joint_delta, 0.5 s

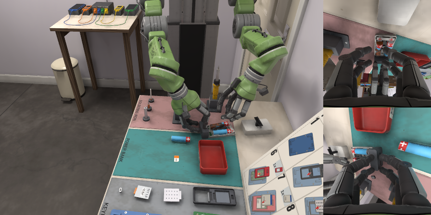R joints -10 20 29 46 65 -112 131, 578 8 861, -4 48 -88, 9 -87 -48, 10, tips 18 -13 147, 18 12 146, -18 13 147, -18 -15 147. L joints 1 -4 50 57 66 -119 -125, 545 101 884, 10 -43 -90, 98 21 0, 24, tips 19 20 147, 18 -20 146, -18 -20 146, -18 20 147. Torso joints 752. Base. Camera 1243 -68 1440, -79 -7 -61, -6 100 -3

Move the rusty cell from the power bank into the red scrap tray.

R495535483468504483472507t500497500i500504500m500503500r500501499 L497503480510483528461501t500499500i500500500m500500500r500500500 B500500500
